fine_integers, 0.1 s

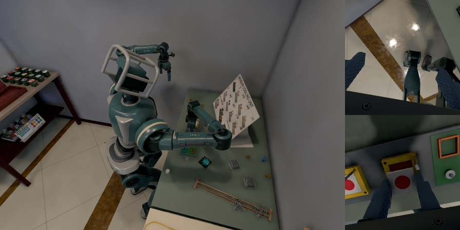R 359 -109 80, -1 0 -100, -71 -71 1, 37. L 385 288 280, 0 0 -100, 0 -100 0, 110. Base. Camera -154 -761 1011, 35 63 -69, 86 -51 -2
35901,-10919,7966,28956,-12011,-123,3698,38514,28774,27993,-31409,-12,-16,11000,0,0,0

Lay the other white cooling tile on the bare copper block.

35897,-10920,6866,28986,-12002,-82,64,38505,28779,28017,-31415,-15,-20,11000,8,25,2
